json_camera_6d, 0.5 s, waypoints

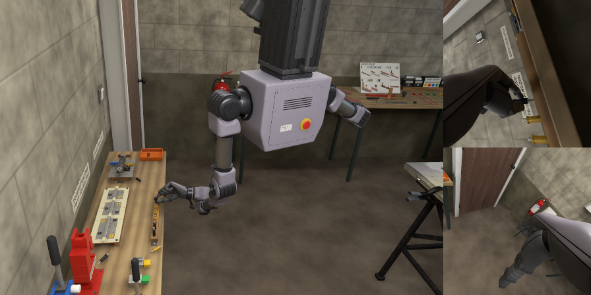R 350 -223 1924, -5 88 46, -46 -43 77, 96, tips 15 -12 123, 26 105 124, 5 106 125, -16 106 122, -40 102 103. L -298 241 1626, -74 36 -57, 64 64 -42, 0, tips 14 -36 125, 21 -56 126, 5 -45 63, -12 -42 56, -28 -40 51. Base. Camera 1892, 5 -88 -46
{"right": {"position": [0.350, -0.223, 1.924], "rotation": [-0.884, 0.174, -0.434, -0.464, -0.434, 0.772], "gripper": 0.096, "thumb": [0.015, -0.012, 0.123], "index": [0.026, 0.105, 0.124], "middle": [0.005, 0.106, 0.125], "ring": [-0.016, 0.106, 0.122], "little": [-0.040, 0.102, 0.103]}, "left": {"position": [-0.298, 0.241, 1.626], "rotation": [-0.213, 0.677, 0.705, 0.643, 0.640, -0.421], "gripper": 0.000, "thumb": [0.014, -0.036, 0.125], "index": [0.021, -0.056, 0.126], "middle": [0.005, -0.045, 0.063], "ring": [-0.012, -0.042, 0.056], "little": [-0.028, -0.040, 0.051]}, "base": [0.000, 0.000, 0.000]}

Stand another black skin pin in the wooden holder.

{"right": {"position": [0.350, -0.224, 1.923], "rotation": [-0.884, 0.173, -0.434, -0.464, -0.433, 0.773], "gripper": 0.096, "thumb": [0.015, -0.012, 0.123], "index": [0.026, 0.105, 0.124], "middle": [0.005, 0.106, 0.125], "ring": [-0.016, 0.106, 0.122], "little": [-0.040, 0.102, 0.103]}, "left": {"position": [-0.298, 0.247, 1.629], "rotation": [-0.233, 0.650, 0.724, 0.633, 0.667, -0.394], "gripper": 0.000, "thumb": [0.016, -0.046, 0.122], "index": [0.020, -0.048, 0.122], "middle": [0.005, -0.045, 0.063], "ring": [-0.012, -0.042, 0.056], "little": [-0.027, -0.040, 0.051]}, "base": [0.000, 0.000, 0.000]}
